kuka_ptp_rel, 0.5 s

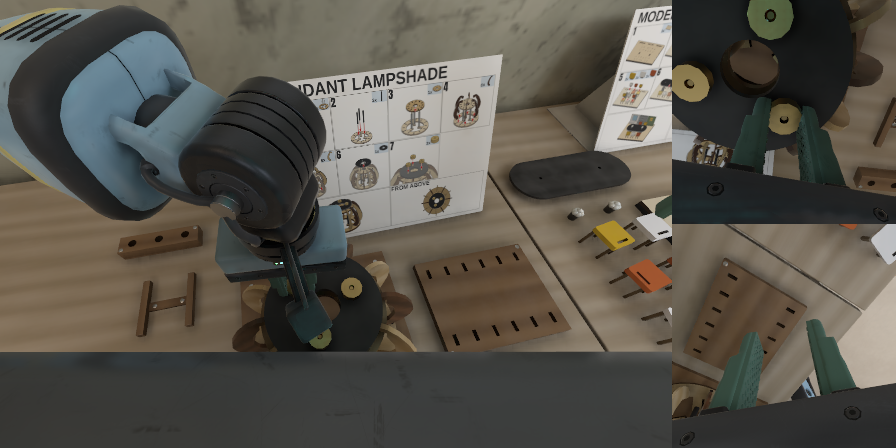R joints 129 84 -89 122 99 -102 72, 374 -417 249, 0 1 -100, -55 -83 -1, 36. L joints 122 22 -90 130 -83 88 115, 312 48 193, -1 0 -100, -13 99 0, 22. Torso joints 419. Base. Head 0 57. Camera 177 0 533, 54 0 -84, 0 -100 0

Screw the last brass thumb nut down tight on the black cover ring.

R: PTP_REL {A1 -0.06, A2 -0.05, A3 -0.01, A4 -0.05, A5 -0.03, A6 0.03, A7 -0.01}
L: PTP_REL {A1 -2.17, A2 -0.28, A3 1.87, A4 0.00, A5 -1.10, A6 2.29, A7 -61.33}
L: GRIP(0.0)
